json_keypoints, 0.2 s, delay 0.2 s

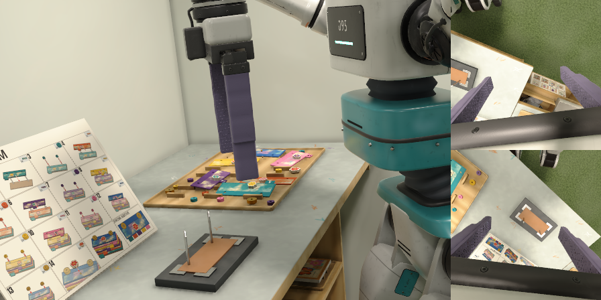R 373 4 339, 0 0 -100, 0 100 0, 128. L 428 396 290, 0 0 -100, 0 100 0, 128. Base. Camera 515 1075 462, -10 -97 -23, -98 13 -11
{"right": {"points": [373.6, 3.5, 459.1, 373.4, -70.3, 338.9, 373.4, 77.7, 339.2]}, "left": {"points": [428.5, 395.6, 410.1, 428.1, 469.9, 290.3, 428.1, 321.9, 290.0]}, "base": [0.0, 0.0, 0.000]}

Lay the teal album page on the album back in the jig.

{"right": {"points": [372.5, 5.3, 459.0, 372.4, -68.7, 339.0, 372.5, 79.3, 339.1]}, "left": {"points": [425.9, 396.6, 410.2, 425.9, 470.6, 290.3, 426.0, 322.6, 290.2]}, "base": [9.4, -0.6, -0.056]}
